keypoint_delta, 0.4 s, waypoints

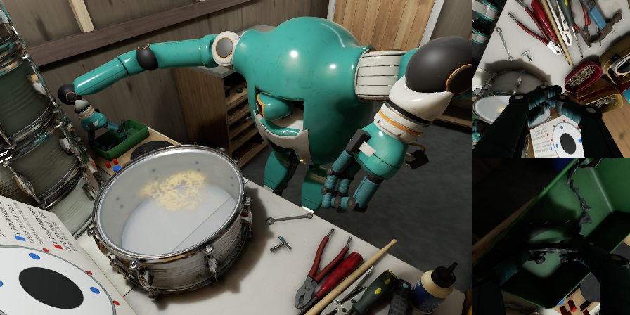R -538 590 841, 25 97 7, 93 -25 27, 68, tips 0 -41 143, 12 39 146, -12 49 146. L 138 350 288, -40 91 -7, 2 -6 -100, 0, tips 0 -1 139, 12 7 141, -12 1 145. Base. Camera 1378, -5 64 77, 100 7 0

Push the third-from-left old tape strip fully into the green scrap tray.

R503507503468510491537487513t500476500i500509500m500501500 L498500500501500500501500500t500508503i500487507m500493503 B500500500
